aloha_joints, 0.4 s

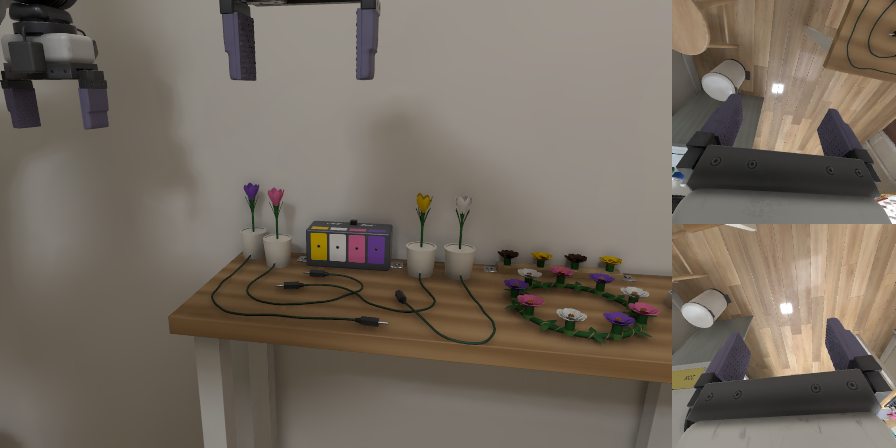R joints 24 124 -8 130 126 -84 29, 284 -415 328, 0 0 -100, 0 -100 0, 94. L joints 103 12 -85 98 104 -96 87, 448 -39 271, 0 0 -100, 0 -100 0, 94. Torso joints 258. Base. Camera -121 -516 310, 95 17 -28, 18 -98 0
[1.802, 0.213, -1.483, 1.716, 1.815, -1.671, 1.526, 1.00, 0.419, 2.158, -0.136, 2.272, 2.192, -1.473, 0.502, 1.00, 0.258, 0.000, 0.000, 0.000]

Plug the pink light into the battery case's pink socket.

[1.800, 0.215, -1.483, 1.728, 1.818, -1.669, 1.536, 1.00, 0.433, 2.159, -0.148, 2.281, 2.194, -1.476, 0.503, 1.00, 0.258, 0.062, -0.001, 0.001]
